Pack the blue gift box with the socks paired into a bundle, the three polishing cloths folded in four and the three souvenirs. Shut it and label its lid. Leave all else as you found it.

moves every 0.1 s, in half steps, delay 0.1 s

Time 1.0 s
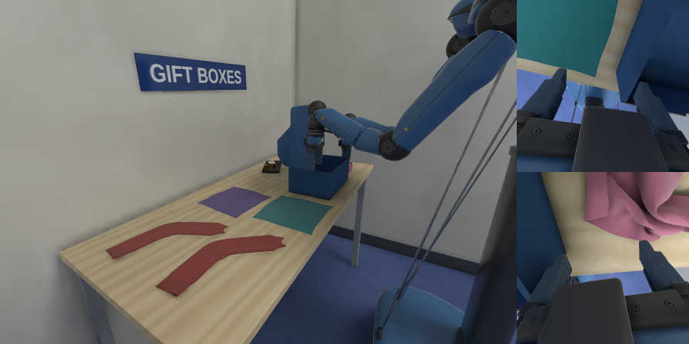C519 R624600583500600500549500587094e671552519 L559578494500600500549500587094e607544435

hold
E510500
E534498
E567497
E598496
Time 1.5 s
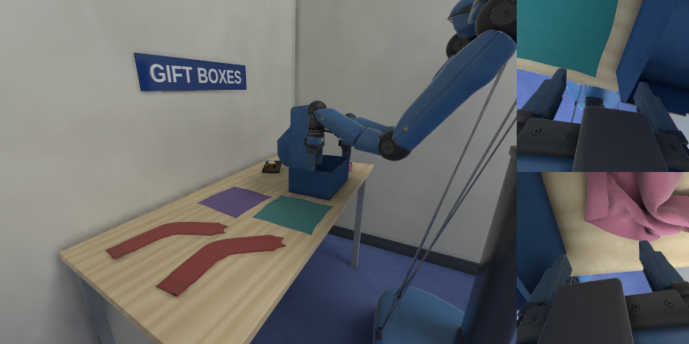C519 R624600583500600500549500587094e671552519 L559578494500600500549500587094e607544435

E619495
E623494
E610495
E581496
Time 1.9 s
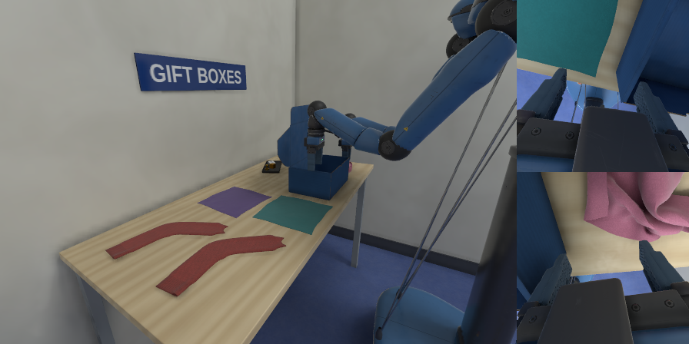C519 R624600583500600500548500587094e671552519 L559578494500600500549500587094e607544435

hold
hold
hold
hold
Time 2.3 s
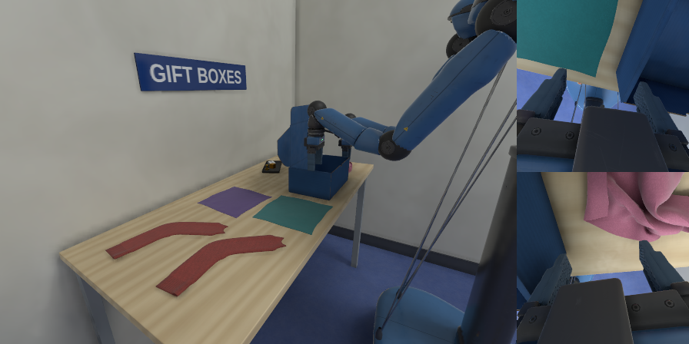C519 R624600583500600500548500587094e671552519 L559578494500600500549500587094e607544435

hold
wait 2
R502474500504504504500 L491500483502502504500
R506450502506510508500 L484502467506502508500
R508440499508512507500 L479502455506502508500
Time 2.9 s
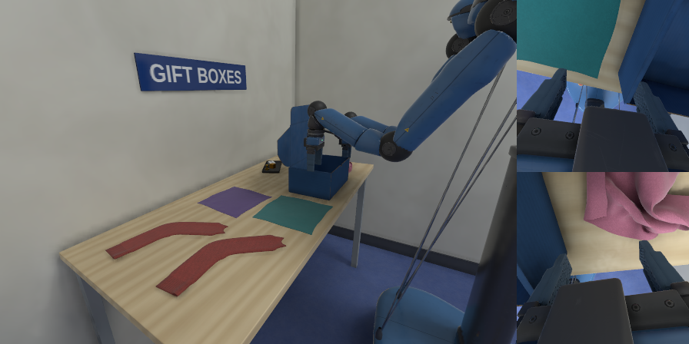C519 R624596583498600502550499586094e671552518 L558579491498600501549500587094e608545434

R508442494508512507500 L477500451506504508500
R500448474507518510500 L475500451507504510500
R491458450505524514500 L475502449507502510500
R475468429503526514500 L477502447502502506500
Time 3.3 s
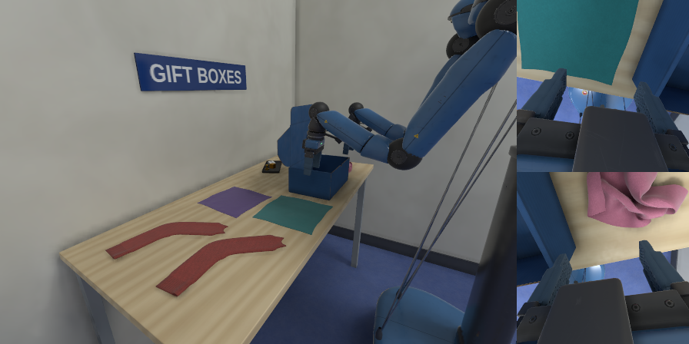C519 R625584579491599509561498579094e674554515 L553579481492599507551498586094e610549426

R467476416503528514500 L478500445500502504500
R461486414499528510500 L476500441498502504500
R457494417494526506500 L476500435
R453500415492526506500 L476500433498502502500
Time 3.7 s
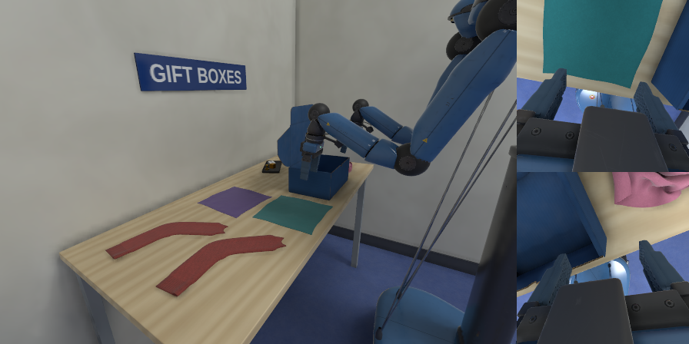C519 R618579561485598512576504565094e678557505 L547579468489599508553500585094e612552419

R450500411490526507500 L476500433498504504500
R450500409490526505500 L476500433
R448498407490528505500 L478500433498502502500
R446500405490528507500 L478500433498502504500
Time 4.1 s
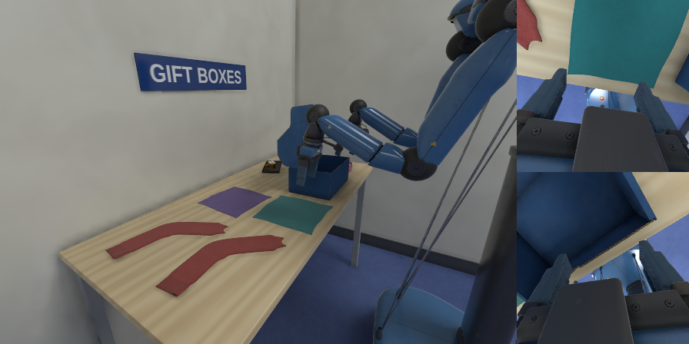C519 R607579542484598510587510547094e678557500 L542579454487599507554501584094e612554413

R446500407492526506500 L478500435
R450500413492526504500 L478500437498502502500
R453498419490526505500 L480500441498502504500
R455500425490526507500 L483500449
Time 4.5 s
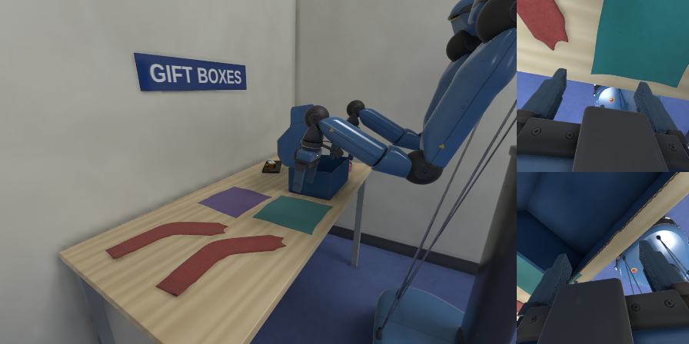C519 R597579524482598508594515530094e675557497 L537579441485599507556503583094e613554408

R460500430492526506500 L485498455498502502500
R468498442492526504500 L485498461498502504500
R473498454490524505500 L490500467498502504500
R484500475494516504500 L495500482
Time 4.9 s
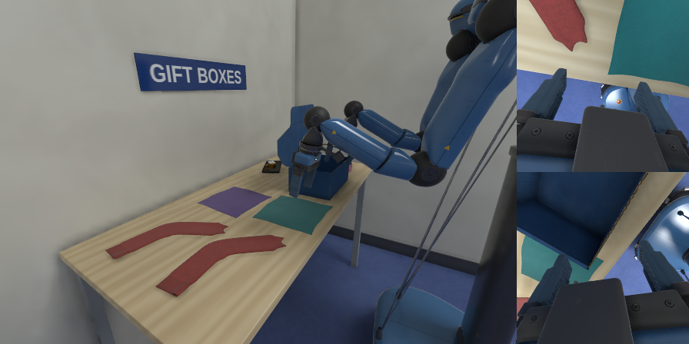C519 R587579508479598506598520507094e671557494 L533579430482598506557505582094e613555405

R496500492
L500500500
hold
hold
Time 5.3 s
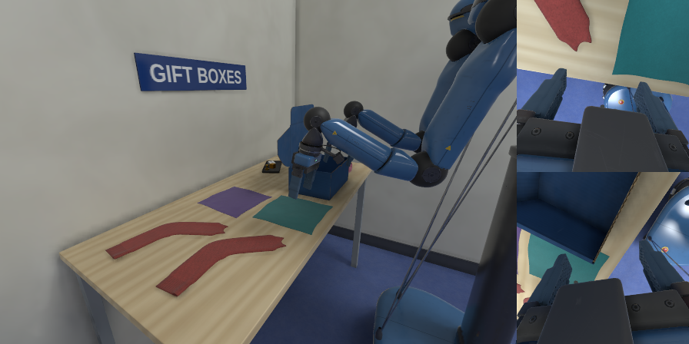C519 R586579506478597506598522502094e670556494 L533579428482598506557505582094e613555404

hold
B501502500
B504507499
B509514498
B514521497
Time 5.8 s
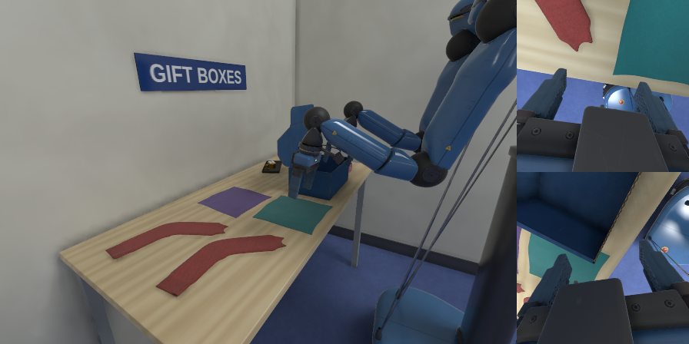C519 R585579506478597506598522502094e669556493 L532579428482598506557506582094e612555404

B518528496
B522534495
B526540494
B529545493
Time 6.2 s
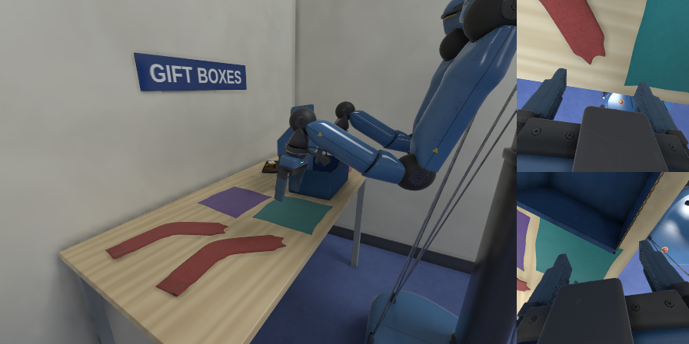C519 R576579501478597506598522501094e657556487 L522579424482598506558506581094e599555398

B531549493
B534552493
B536555492
B537558491
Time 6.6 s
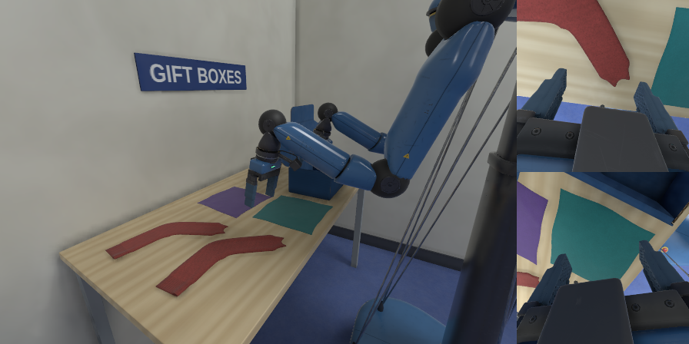C519 R553579491478597506598522499094e636556475 L497579415482598507560506580094e576555388

L498500500 B538559492
B538558492
B537557492
B535555492
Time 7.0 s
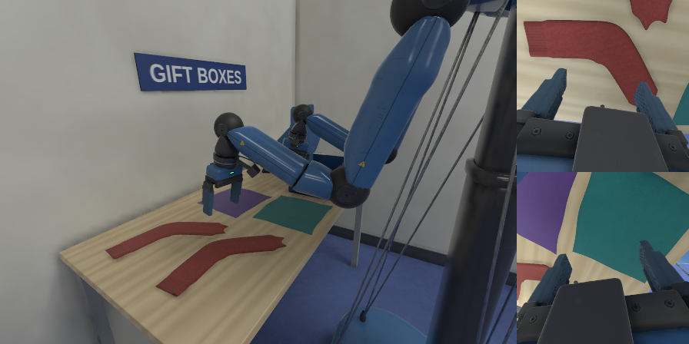C519 R526579480479597507598522496094e610556462 L469579405482598507562505578094e548555377

B534552492
B531548493
B528544494
B525539494
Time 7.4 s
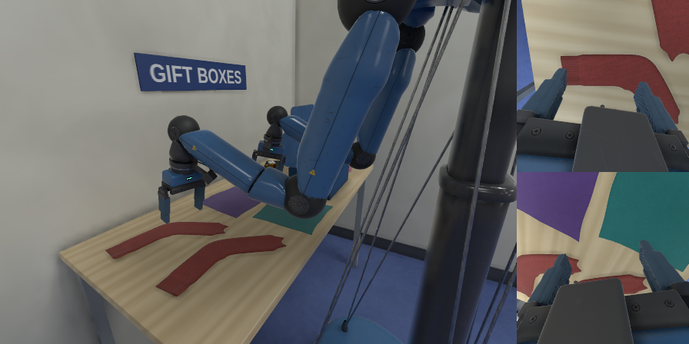C519 R503579470479597508597522494094e586556451 L444579398483598508564505577094e522555367

B522534495
B517527496
B513520497
B509513498
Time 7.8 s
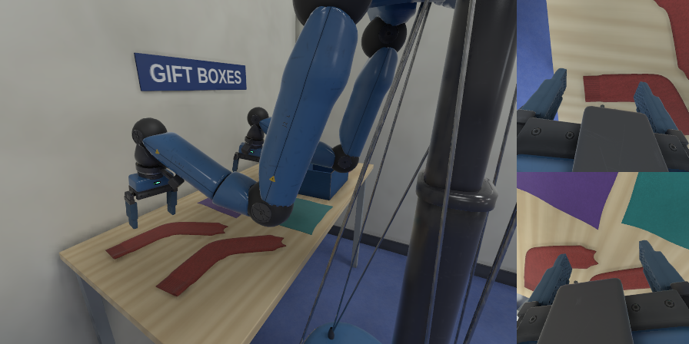C519 R488579464479597508597521492094e571556444 L427580393483598508565505576094e505555361

B504506499
hold
hold
hold
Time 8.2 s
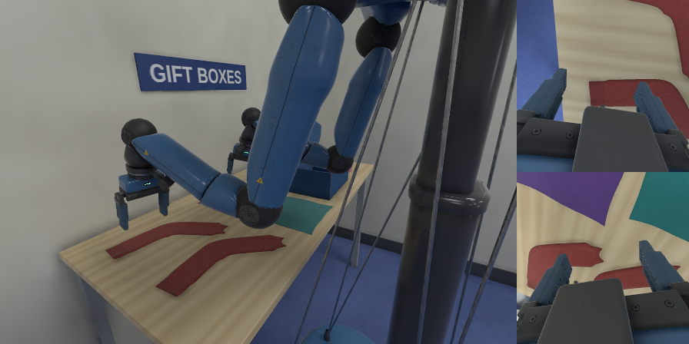C519 R484579463479597508597522492094e567556443 L423580392483598508565505576094e501555360

hold
hold
hold
hold
